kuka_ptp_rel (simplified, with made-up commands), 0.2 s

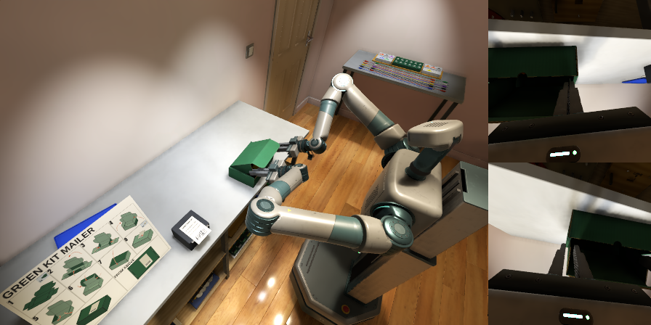R joints 114 26 -126 133 -151 82 121, 651 -116 964, 87 1 -49, -3 100 -3, 20. L joints 98 29 -108 130 -152 92 115, 661 100 958, 87 2 -49, -8 99 -10, 2. Torso joints 617. Base. Camera 339 799 1845, 32 -60 -73, -86 -51 4

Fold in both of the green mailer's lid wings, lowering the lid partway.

R: PTP_REL {A1 3.91, A2 3.28, A3 -0.60, A4 0.57, A5 5.15, A6 -5.19, A7 -9.21}
L: PTP_REL {A1 -0.01, A2 -0.02, A3 0.01, A4 -0.06, A5 0.02, A6 -0.03, A7 -0.02}
L: GRIP(3.4)
